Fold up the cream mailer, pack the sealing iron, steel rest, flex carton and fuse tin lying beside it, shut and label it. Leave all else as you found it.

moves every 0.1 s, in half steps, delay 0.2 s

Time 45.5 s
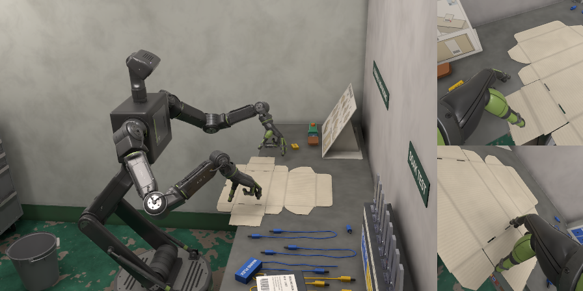C524 R504733650495600501597504525096t515488623i524606624m506606625r490540566l479539560e422712610 L545730757467584458407477527096t515512623i524394624m506394626r491460567l479461560e470709808

R494498573503482492500 L517498492471484517500
R494498573503482492500 L515498493471484517500
R492500573501482492500 L515496491471484517500
R492500571501482494500 L515496491471484517500
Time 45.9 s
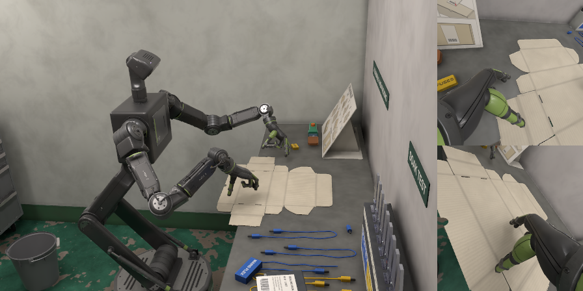C524 R503733667500600503592499538096t515488623i524606624m506606625r490540566l479539560e425715615 L549729755462568437407470523096t515512623i524394624m506394625r491460567l479461560e472709804

R492500573503480494500 L515498491471484517500
R492498573503480492500 L515498491471484517500
R492498571503482492500 L515498491471486517500
R492500571503482494500 L513498491469486517500
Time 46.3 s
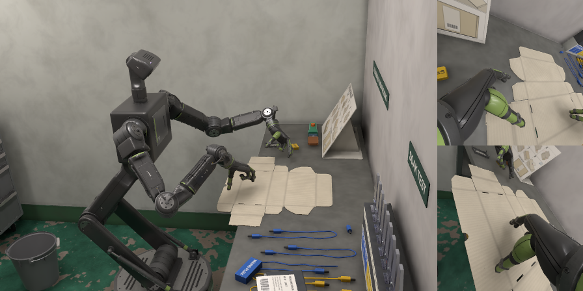C524 R502734683505600504586494551096t515488623i524606624m506606625r490540566l479539560e429719622 L553728752464546419409462519096t515512623i524394624m506394625r491460567l479461560e473710800

R493506559505484492500 L511498491475486514500
R492518529511492485500 L507502489485490507500
R492526503516500479500 L503504490492496503500
R491526493518502478500 L501504488496498500500
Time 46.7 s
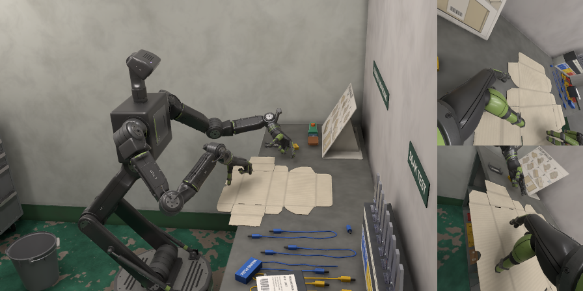C524 R502735697511599509578486561096t515488623i524606624m506606625r490540566l479539560e432721629 L557728750468525408412456519096t515512623i524394624m506394625r491460567l479461560e474711796

R491526491518500478500 L501502490496498500500
R493526493518500478500 L503504492496498500500
R497526492518502478500 L503504492496496500500
R499524490518502478500 L503504490496496500500
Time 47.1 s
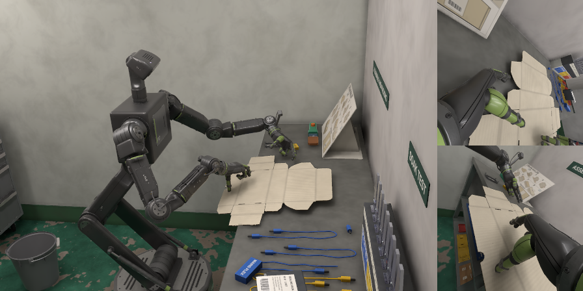C524 R500741697527594521574466558096t515488623i524606624m506606625r490540566l479539560e419727626 L558729748470520407412456519096t515512623i524394624m506394625r491460567l479461560e474712794

R499520490515502483500 L501504492496498500500
R499512494507500491500
R500502498
hold
